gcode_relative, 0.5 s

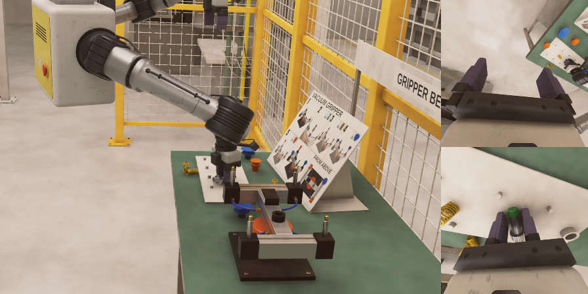R 425 -233 16, 7 1 -100, 11 -99 0, 29. L 596 245 429, 0 0 -100, 0 -100 0, 94. Camera -401 -1733 740, 44 83 -34, 89 -45 6

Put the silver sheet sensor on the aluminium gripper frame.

T1 G91 G1 X0.2 Y-0.1 Z36.6 A-0.3 B1.8 C0.0 S33.0
